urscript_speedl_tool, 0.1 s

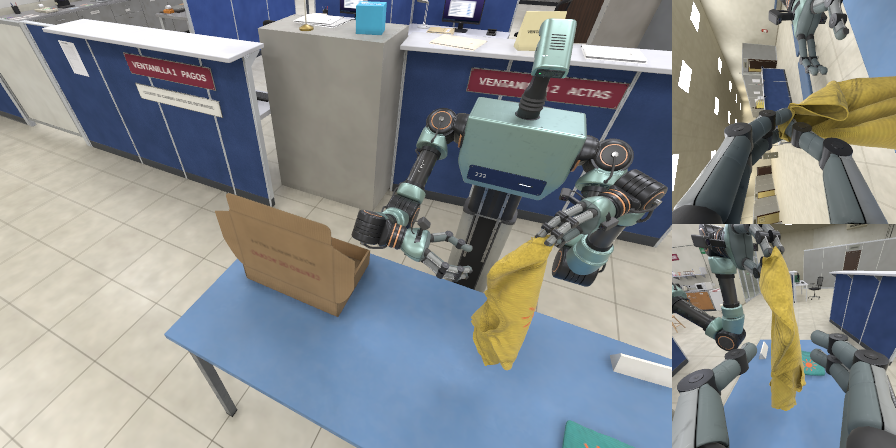R 286 604 541, 93 14 -34, -34 2 -94, 60, tips 0 -39 145, 12 37 147, -12 38 147. L 422 503 505, -90 21 -38, 20 98 8, 0, tips 0 6 146, 12 0 147, -12 -3 147. Base. Camera 1122, -1 67 74, 100 2 0

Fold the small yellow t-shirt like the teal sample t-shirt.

speedl(in_tool([0.001, -0.004, -0.002, 0.00, 0.00, 0.00]), a=5) # right
rq_move(134) # right
set_thumb([0.000, 0.000, 0.000]) # right
set_index([0.000, 0.000, 0.000]) # right
set_middle([0.000, 0.000, 0.000]) # right
speedl(in_tool([0.003, -0.001, -0.004, 0.00, 0.00, 0.00]), a=5) # left
rq_move(255) # left
set_thumb([0.000, 0.000, 0.000]) # left
set_index([0.000, 0.000, 0.000]) # left
set_middle([0.000, 0.000, 0.000]) # left
set_base([0.000, 0.000, 0.00])
